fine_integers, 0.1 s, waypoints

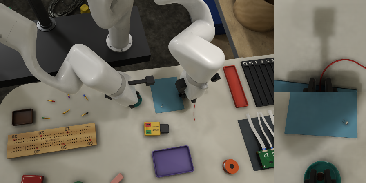R 401 317 56, 0 44 -90, 100 0 0, 10. L 423 514 35, 0 0 -100, 100 8 0, 12. Camera 658 223 814, -33 13 -93, 23 97 6
40137,31695,5574,-19674,-19659,-4527,977,42259,51394,3518,21346,23032,1,1247

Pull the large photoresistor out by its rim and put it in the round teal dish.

40194,31665,5372,-19680,-19655,-4531,0,42276,51384,3367,21302,23063,-85,0
